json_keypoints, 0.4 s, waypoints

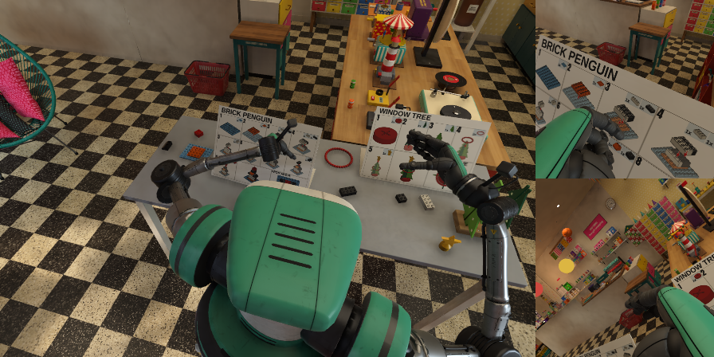R 493 -117 441, -9 99 -11, 99 10 9, 96, tips 15 -12 123, 21 106 124, 4 106 125, -13 107 122, -28 104 102. L 542 254 213, 55 -32 -77, -44 -90 5, 52, tips 15 -1 124, 15 -92 125, 6 -44 74, -10 -40 66, -21 -39 59. Base. Camera -141 -93 929, 56 35 -75, 54 -84 1
{"right": {"points": [504.0, -235.5, 454.3, 435.2, -122.9, 435.8, 550.1, -110.7, 446.4], "thumb": [15.0, -12.0, 123.1], "index": [21.1, 105.6, 124.2], "middle": [4.0, 106.3, 125.3], "ring": [-12.5, 106.7, 121.6], "little": [-28.1, 104.4, 102.2]}, "left": {"points": [475.6, 292.3, 305.7, 525.9, 222.0, 215.0, 557.5, 286.4, 211.1], "thumb": [15.3, -1.1, 124.1], "index": [15.0, -92.2, 125.3], "middle": [6.4, -43.7, 74.4], "ring": [-9.6, -40.3, 65.7], "little": [-21.0, -39.2, 59.3]}, "base": [0.0, 0.0, 0.000]}

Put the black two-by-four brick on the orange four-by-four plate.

{"right": {"points": [503.9, -235.5, 454.3, 435.1, -122.9, 435.8, 550.0, -110.7, 446.4]}, "left": {"points": [500.1, 155.8, 309.3, 540.0, 76.1, 221.4, 584.3, 132.2, 219.7], "middle": [6.4, -43.7, 74.5], "ring": [-9.6, -40.2, 65.7], "little": [-20.8, -39.3, 59.3]}, "base": [-0.1, 0.1, 0.000]}
